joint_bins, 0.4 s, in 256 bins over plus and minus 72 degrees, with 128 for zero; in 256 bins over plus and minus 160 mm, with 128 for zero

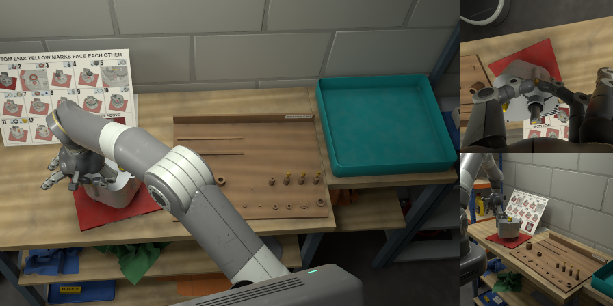R joints -36 51 0 69 -19 71 -55, 612 405 168, 0 0 -100, 32 95 0, 4, tips 0 -15 157, 30 117 163, 0 12 160, -30 117 163. Torso joints 865. Base. Camera -159 240 1441, 52 -15 -84, -21 -98 4

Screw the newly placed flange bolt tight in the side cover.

124 128 121 128 134 128 161 0 128 130 128 128 121 133 128 126 127 128 120 133 128 128 128 128
